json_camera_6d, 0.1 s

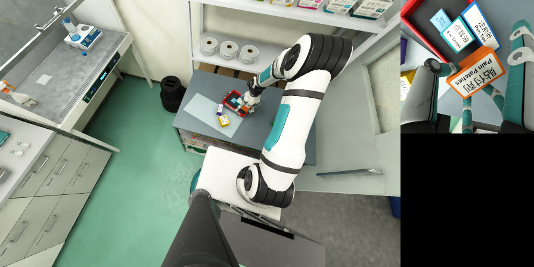R 339 -200 949, 9 28 96, 71 65 -26, 59, tips 0 -36 147, 105 -34 136, 22 31 147, -23 31 147, -100 -33 139. Base. Camera 931, 0 -36 -93
{"arm": {"position": [0.339, -0.200, 0.949], "rotation": [0.696, -0.703, 0.146, 0.713, 0.652, -0.256], "gripper": 0.059, "thumb": [0.000, -0.036, 0.147], "index": [0.105, -0.034, 0.136], "middle": [0.022, 0.031, 0.147], "ring": [-0.023, 0.031, 0.147], "little": [-0.100, -0.033, 0.139]}, "base": [0.000, 0.000, 0.000]}

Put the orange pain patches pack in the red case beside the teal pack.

{"arm": {"position": [0.329, -0.200, 0.959], "rotation": [0.671, -0.725, 0.154, 0.737, 0.633, -0.237], "gripper": 0.044, "thumb": [0.000, -0.030, 0.145], "index": [0.102, -0.033, 0.138], "middle": [0.020, 0.027, 0.145], "ring": [-0.020, 0.028, 0.145], "little": [-0.100, -0.033, 0.139]}, "base": [0.000, 0.000, 0.000]}
